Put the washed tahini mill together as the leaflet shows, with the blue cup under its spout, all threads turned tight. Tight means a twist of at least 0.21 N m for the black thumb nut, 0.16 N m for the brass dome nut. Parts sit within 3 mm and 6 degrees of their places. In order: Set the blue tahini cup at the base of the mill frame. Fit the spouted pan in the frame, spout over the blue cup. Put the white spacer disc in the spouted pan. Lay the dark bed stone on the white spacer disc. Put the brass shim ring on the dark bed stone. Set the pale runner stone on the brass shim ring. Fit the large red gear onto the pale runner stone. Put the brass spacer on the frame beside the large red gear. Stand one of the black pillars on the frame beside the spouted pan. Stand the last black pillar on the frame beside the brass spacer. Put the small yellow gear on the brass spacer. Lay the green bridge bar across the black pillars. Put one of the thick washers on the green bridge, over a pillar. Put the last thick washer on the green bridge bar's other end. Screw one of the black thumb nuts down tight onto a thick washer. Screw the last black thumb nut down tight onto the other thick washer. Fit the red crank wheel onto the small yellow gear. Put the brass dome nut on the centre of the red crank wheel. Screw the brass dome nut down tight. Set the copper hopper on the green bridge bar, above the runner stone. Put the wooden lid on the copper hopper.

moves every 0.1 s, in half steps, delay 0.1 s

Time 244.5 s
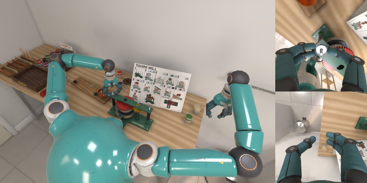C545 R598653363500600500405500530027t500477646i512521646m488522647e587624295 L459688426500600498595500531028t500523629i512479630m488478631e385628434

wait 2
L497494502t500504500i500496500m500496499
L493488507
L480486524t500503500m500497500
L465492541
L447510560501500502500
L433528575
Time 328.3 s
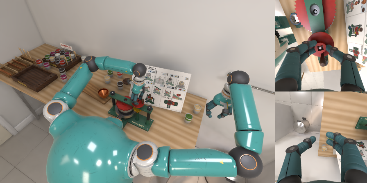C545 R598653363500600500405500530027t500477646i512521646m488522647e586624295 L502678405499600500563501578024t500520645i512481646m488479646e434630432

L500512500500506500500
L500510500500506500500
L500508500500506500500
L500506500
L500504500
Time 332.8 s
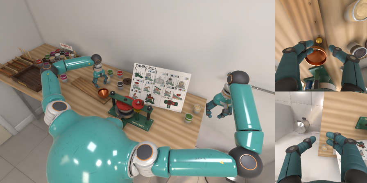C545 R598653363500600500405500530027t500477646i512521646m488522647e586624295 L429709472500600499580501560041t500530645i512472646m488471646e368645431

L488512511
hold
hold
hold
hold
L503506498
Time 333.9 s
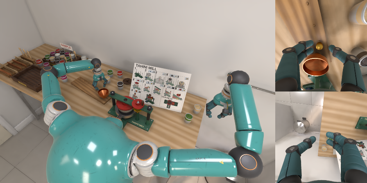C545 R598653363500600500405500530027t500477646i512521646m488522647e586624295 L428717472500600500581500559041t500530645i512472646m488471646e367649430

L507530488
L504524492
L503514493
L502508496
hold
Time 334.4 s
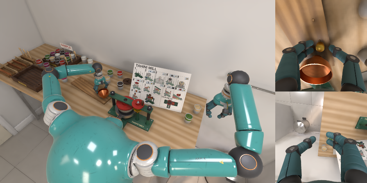C545 R598653363500600500405500530027t500477646i512521646m488522647e586624295 L429724469500600500581500559041t500529645i512472646m488471646e367652431

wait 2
Lt500495500i500505500m500505500
hold
Lt500495500
Lt500495500i500505500m500505500
Lt500495500i500505500m500505500
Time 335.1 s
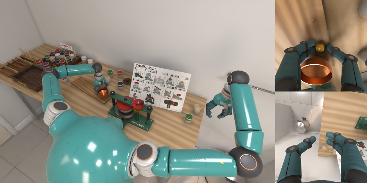C545 R598653363500600500405500530027t500477646i512521646m488522647e586624295 L429724469500600500581500559031t500525645i512476646m488476646e367652431

Lt500495500
Lt500495500i500505500m500505500
Lt500495500i500505500m500505500
Lt500495500i500505500
Lt500501500i500501500m500505500
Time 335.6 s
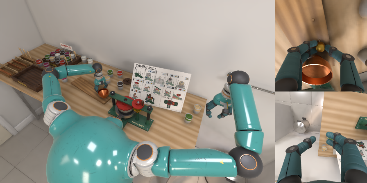C545 R598653363500600500405500530027t500477646i512521646m488522647e586624295 L429724469500600500581500559019t500518646i512483647m488482647e367652431

Lt500497498i500502499m500502499
Lt500493497i500505498m500504498
Lt500488496i500507498m500505498
Lt500490497m500506498
Li500507498m500507498
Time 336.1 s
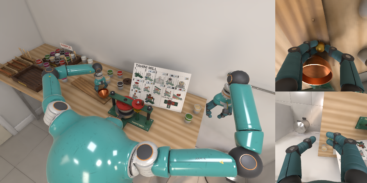C545 R598653363500600500405500530027t500477646i512521646m488522647e586624295 L429724469500600500581500559016t500516645i512483647m488483646e367652431

hold
hold
L498496501
L498490504
L497478507
L495468511
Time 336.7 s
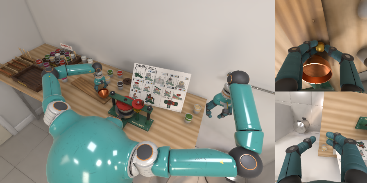C545 R598653363500600500405500530027t500477646i512521646m488522647e586624295 L429723470500600500581500559016t500516645i512483647m488483646e367651430

L493460512
L493454512
L496442508
L501432502
L515430487500494500500
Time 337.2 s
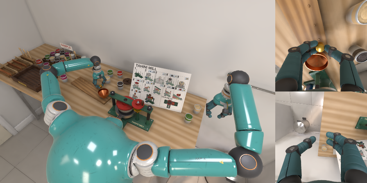C545 R598653363500600500405500530027t500477646i512521646m488522647e586624295 L428709472500600500581500559016t500516645i512483647m488483646e366647430

L533430470500488500500
L553436454500482500500
L568442439498478501500e533474514
L576448431498474501500
L580448429500474500500
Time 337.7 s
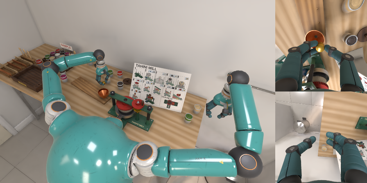C545 R598653363500600500405500530027t500477646i512521646m488522647e586624295 L441692461500600500571500571016t500516645i512483647m488483646e371640432

L581448428500474500500
L580450426499472498500
L582456425499470498500
L583464426497470499500
L585472423497472499500
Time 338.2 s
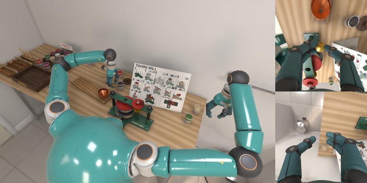C545 R598653363500600500405500530027t500477646i512521646m488522647e587624295 L463679441500600500550500587016t500516645i512483647m488483646e387635436

L585478423500470500500e587474503
L585482423500470500500e590472497
L587482421499470498500
L588482420499470498500
L585486423499470498500
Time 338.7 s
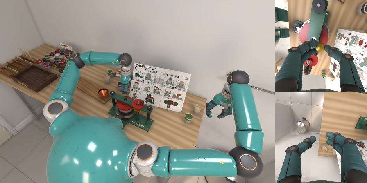C545 R598653363500600500405500530027t500477646i512521646m488522647e586624295 L486673420500600500524500597016t500516645i512483647m488483646e412628437

L575492432499474498500
L560498447499480498500
L538502467499486498500
L519504482500492500500
L507504493
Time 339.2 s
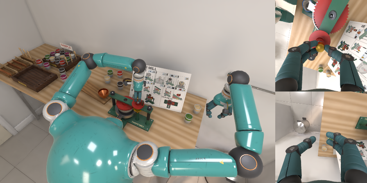C545 R598653363500600500405500530027t500477646i512521646m488522647e586624295 L502672405500600500505500600016t500516645i512483647m488483646e432624431

hold
hold
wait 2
L498502501497500499500
L498504501496500501500
L498506501495500503500
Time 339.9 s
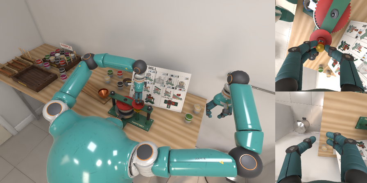C545 R598653363500600500405500530027t500477646i512521646m488522647e586624295 L503673405500600499505501600016t500516645i512483647m488483646e433625431

L498508501495500503500
L498508501
L501508502
L500508500
L500508500
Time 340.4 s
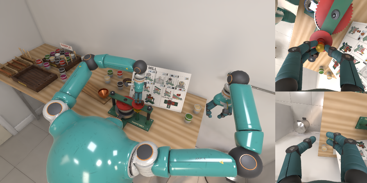C545 R598653363500600500405500530027t500477646i512521646m488522647e586624295 L502675405498600496505504600016t500516645i512483647m488483646e433626431

L500508500t500492497i500508497
L500508500
L500506500
L500504500
hold
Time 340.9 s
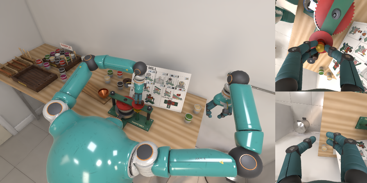C545 R598653363500600500405500530027t500477646i512521646m488522647e586624295 L502677405498600496505504600016t500516645i512484646m488483646e433628432

hold
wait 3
L500500500500548500500
L500500500500596500500
L502500499501612502500
L502500499501614502500e511506498
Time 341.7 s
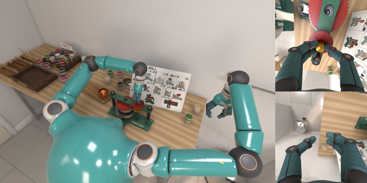C545 R598653363500600500405500530027t500477646i512521646m488522647e586624295 L502677405497600497538504592016t500516645i512484646m488483647e434629432

L499500498500616500500e502490496
L499500498502608499500
L499500498502566499500
L497500499500524500500
hold
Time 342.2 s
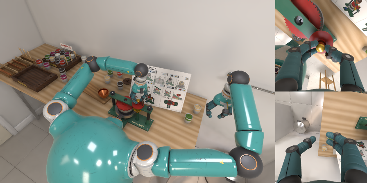C545 R598653363500600500405500530027t500477646i512521646m488522647e586624295 L503677405496600501597503525016t500517645i512485646m488484646e436630431

L498500501
Lt500493498i500504499m500505498
Lt500498499i500501499m500502499
Lt500501500i500499500m500499500
Lt500502500i500498500m500498500
Lt500503500i500497500m500496500
Lt500504500i500495500m500496500
Lt500506500i500493500m500494500
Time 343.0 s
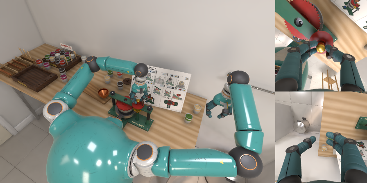C545 R598653363500600500405500530027t500477646i512521646m488522647e586624295 L503677405496600501597504523022t500520646i512482646m488481646e436630431

hold
hold
hold
L500500500500498500500
L498502501499484496500
L496502505499464491500
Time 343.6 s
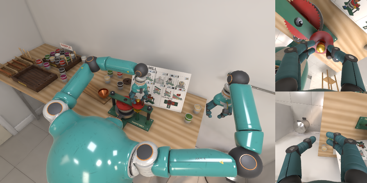C545 R598653363500600500405500530027t500477646i512521646m488522647e586624295 L503677405496600501597504524033t500526646i512476646m488476647e436630431

L491500508498440494500
L490500510499420498500
L486500505500412500500
L484500499500408500500
L484500491500408500500
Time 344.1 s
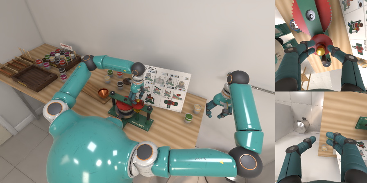C545 R598653363500600500405500530027t500477646i512521646m488522647e586624295 L500677406500600500568500574033t500526646i512476646m488476647e431628433

L485500486500408500500e486474497
L491500480499410498500
L495500475499408498500
L504498473498408501500
L514500474498416501500
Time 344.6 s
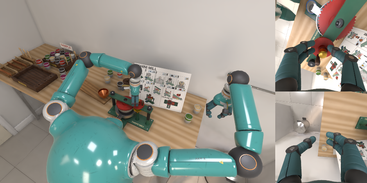C545 R598653363500600500405500530027t500477646i512521646m488522647e587624295 L497677402501600500488500599033t500526646i512476646m488476647e428622432

L523500484500446500500
L525500498500486500500
L512500507500526500500
L499500513499556498500
L500500514499572498500t500497499
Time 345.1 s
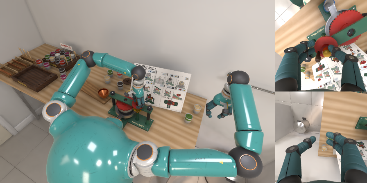C545 R598653363500600500405500530027t500477646i512521646m488522647e587624295 L501677399499600500457499590035t500528646i512476646m488476647e433620429

L502500513500576500500
L506500508502574499500
L505500504502574499500t500496499
L504498499500574500500t500495499
L505498497500574500500
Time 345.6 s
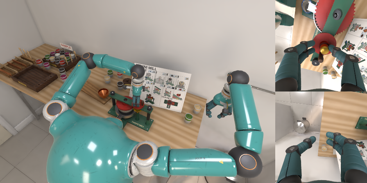C545 R598653363500600500405500530027t500477646i512521646m488522647e587624295 L501677402500600500521500598035t500528646i512476646m488476647e432624431

L503500493500576500500t500494499
L500500490500568500500
L508500497500532500500t500493498
L516500509500490500500t500492498
L505500518500444500500
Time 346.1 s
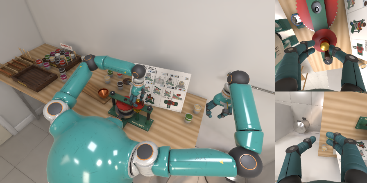C545 R598653363500600500405500530027t500477646i512521646m488522647e587624295 L502677402500600500569500573034t500527646i512476646m488476647e434627432

L487500521500408500500t500498500
L473500506499394498500t500503501
L472500488499392498500t500504501
L485500471500392500500
L500500461498396501500e509466484
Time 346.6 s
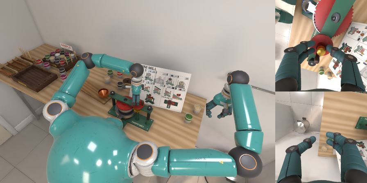C545 R598653363500600500405500530027t500477646i512521646m488522647e587624295 L499677404500600500497500600031t500523645i512476646m488476647e430624432

L516500474498436501500
L522500493500482500500
L512500507500526500500
L499500513499556498500
L500500514499570498500t500499500
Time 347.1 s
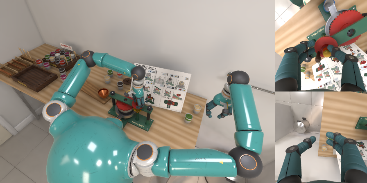C545 R598653363500600500405500530027t500477646i512521646m488522647e587624295 L501677399499600500457499590034t500526645i512476646m488476647e433620429

L505500514502574499500
L506500508502574499500t500498500
L505500504500574500500
L504500499500574500500t500496499
L505500497500574500500t500495499
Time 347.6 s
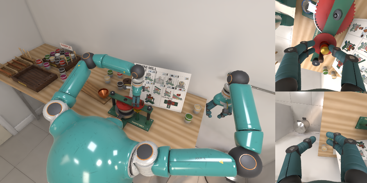C545 R598653363500600500405500530027t500477646i512521646m488522647e587624295 L500677402500600500521500598036t500529646i512476646m488476647e432624431

L503500493500576500500t500494499
L502500492500568500500
L509500499500532500500t500493498
L517500508500490500500t500492498
L505500518500444500500
